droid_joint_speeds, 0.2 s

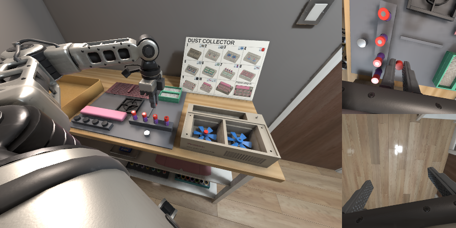R joints -17 121 23 80 -61 98 -128, 398 -479 1090, 0 0 -100, 77 64 0, 110. L joints 94 77 -90 117 93 -94 -26, 367 339 920, 0 1 -100, 92 40 0, 15. Torso joints 350. Base. Head 37 44. Camera 105 50 1227, 57 44 -69, 61 -79 0

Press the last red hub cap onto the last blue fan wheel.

[0.00, 0.00, 0.00, 0.00, 0.00, 0.00, 0.00, 0.00, -0.08, -0.83, 0.10, -0.01, 0.02, 0.00, 0.82, 0.94, 0.000, 0.000, 0.000, 0.00, 0.00, 0.00]
